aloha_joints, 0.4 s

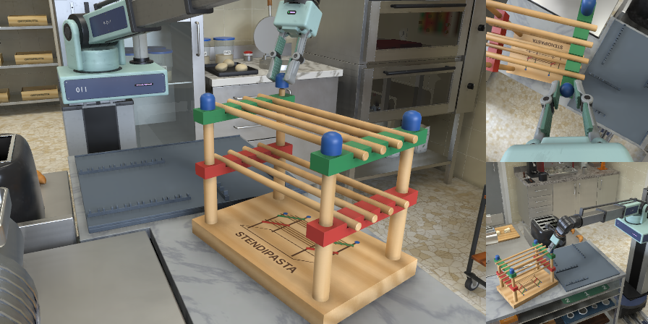R joints -22 101 226 226 -28 -96 78, 931 246 290, 23 -40 -89, -87 -50 0, 25. Torso joints 701. Base. Camera 1680 -160 437, -86 37 -36, 40 92 0
[-0.387, 1.769, 0.226, 0.226, -0.481, -1.683, 1.361, 0.26, 0.701, 0.000, 0.000, 0.000]

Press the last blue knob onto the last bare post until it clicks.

[-0.387, 1.744, 0.224, 0.224, -0.487, -1.663, 1.368, 0.00, 0.701, 0.000, 0.000, 0.000]
